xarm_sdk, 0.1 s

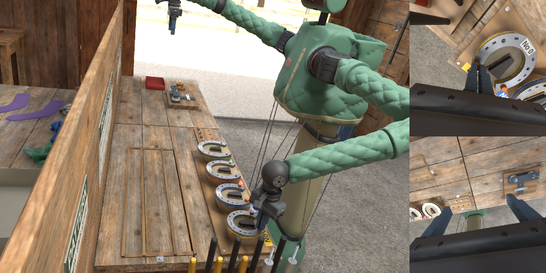R 756 -268 1370, 0 0 -100, 0 -100 0, 110. L 518 761 942, -1 0 -100, 49 -87 0, 5. Base. Camera 976 1531 1664, -24 -86 -44, -97 19 15
right.set_servo_cartesian([756.0, -268.0, 1369.6, 179.8, 0.2, 0.0])
right.set_gripper_position(850)
left.set_servo_cartesian([518.1, 760.6, 941.9, -179.9, 0.3, 29.0])
left.set_gripper_position(36)
base.move(0.0, 0.0, 0.0)

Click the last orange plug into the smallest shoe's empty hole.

right.set_servo_cartesian([755.4, -268.3, 1370.3, 179.9, 0.2, 0.0])
left.set_servo_cartesian([517.6, 761.0, 937.8, -180.0, 0.1, 29.0])
left.set_gripper_position(56)
base.move(-0.1, 0.0, 0.0)
